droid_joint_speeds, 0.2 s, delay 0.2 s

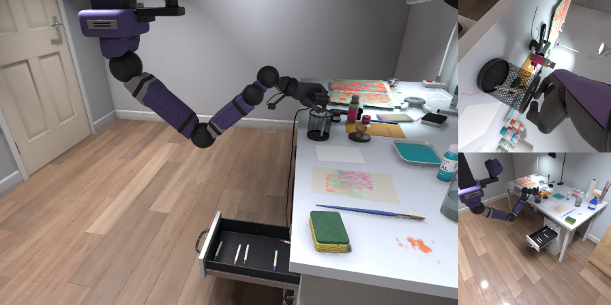R joints 0 41 99 -23 -72 -60, 715 34 433, 76 -49 -42, 50 86 -10, 0, tips 17 37 104, 19 56 104, 7 32 73, -8 29 66, -18 30 58. Torso joints 32. Base. Camera 610 -987 803, -20 86 -47, 98 22 -2

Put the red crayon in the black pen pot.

[0.00, 0.00, 0.00, 0.00, 0.00, 0.00, 0.95, 0.000, 0.000, 0.000, 0.000, 0.000, 0.000, 0.000, 0.011, 0.038, 0.001, 0.000, 0.017, -0.003, 0.001, 0.006, 0.000, 0.000, 0.000, 0.00]
